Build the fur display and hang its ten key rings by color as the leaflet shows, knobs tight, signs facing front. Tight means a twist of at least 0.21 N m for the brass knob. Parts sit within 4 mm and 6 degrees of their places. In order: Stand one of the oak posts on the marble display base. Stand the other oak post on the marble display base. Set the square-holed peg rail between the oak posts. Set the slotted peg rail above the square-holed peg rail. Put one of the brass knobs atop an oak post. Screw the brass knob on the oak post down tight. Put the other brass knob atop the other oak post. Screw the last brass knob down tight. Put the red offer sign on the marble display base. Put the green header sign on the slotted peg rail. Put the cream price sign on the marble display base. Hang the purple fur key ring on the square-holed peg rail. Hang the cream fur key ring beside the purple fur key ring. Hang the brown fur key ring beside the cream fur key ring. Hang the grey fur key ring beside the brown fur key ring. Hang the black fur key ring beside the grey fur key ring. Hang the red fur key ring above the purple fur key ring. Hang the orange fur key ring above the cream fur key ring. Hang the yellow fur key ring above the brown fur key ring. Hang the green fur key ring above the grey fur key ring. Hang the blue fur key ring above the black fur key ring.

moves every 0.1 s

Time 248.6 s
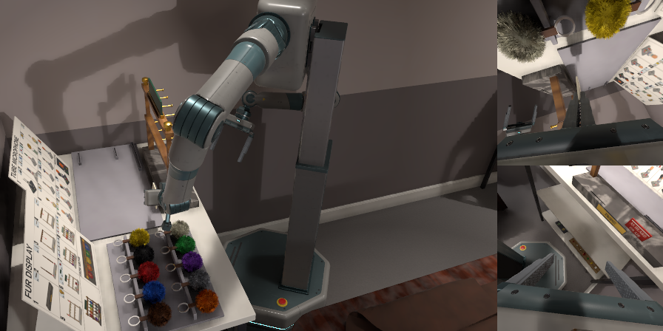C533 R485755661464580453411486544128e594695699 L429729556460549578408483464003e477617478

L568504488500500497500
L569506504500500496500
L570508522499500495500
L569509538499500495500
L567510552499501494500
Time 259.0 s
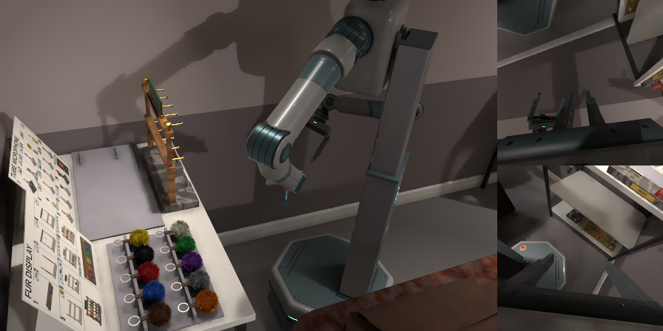C533 R566755668454580462423486563128e680696679 L536741607487550585401499485024e519644499

hold
hold
R501501501 L501501501
R501507501e500508500 L501507501e500507500
R501516501e500517500 L501516501e500516500
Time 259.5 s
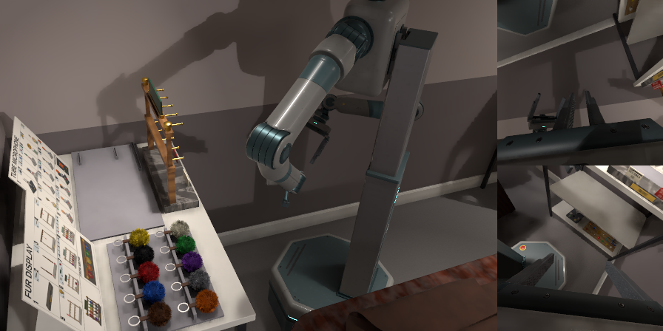C533 R566755668454580462423486563128e680696680 L536741607487550585401499485024e519645499

R501526500e500525500 L501525500e500525500
R500532500e500529500 L501532500e500531501
R500533500e500530500 L501533500e500532502
R501532501e500529500 L501532501e500532501
R501529501e500529500 L501529501e500530500
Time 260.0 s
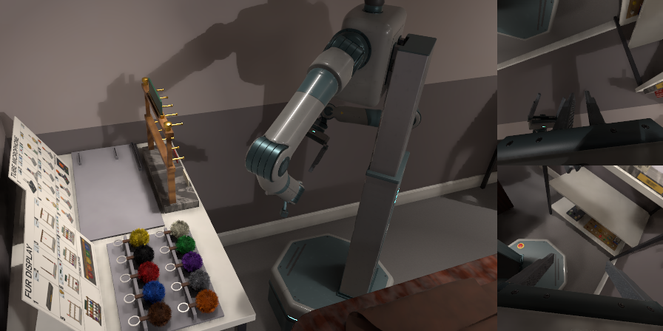C533 R566766667454580462423486563128e680706680 L536752607487550585401499485024e519656500

R501524501e500529500 L501523501e500526498
R501515500e500522499 L501515500e500517497
R501507500
hold
hold
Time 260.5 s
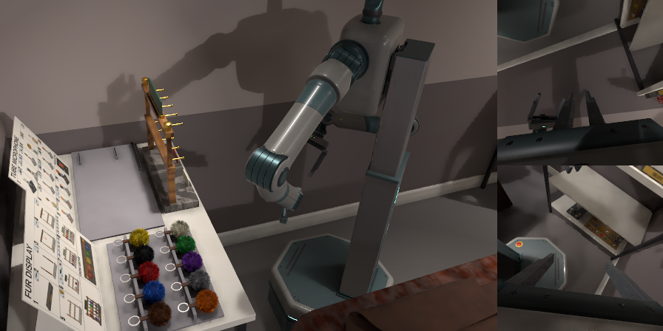C533 R566773668454580462423486563128e680714679 L536759607487550585401500485024e519663499

hold
L497496495499499499540
L492491487498497497540
L482482472495493493531
L473476458492489488500
